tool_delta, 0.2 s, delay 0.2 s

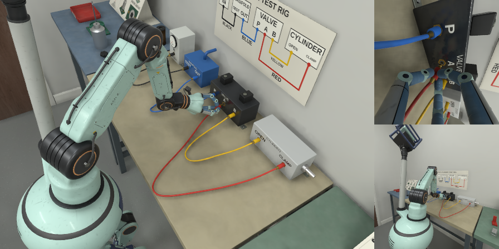R 146 874 931, 86 42 28, 50 -75 -43, 11, tips 0 -14 145, 9 5 144, -11 11 146. Base. Camera 924, 2 73 68, 100 -2 0

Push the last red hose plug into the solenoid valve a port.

R501502505499497501489t500503499i500500500m502496499
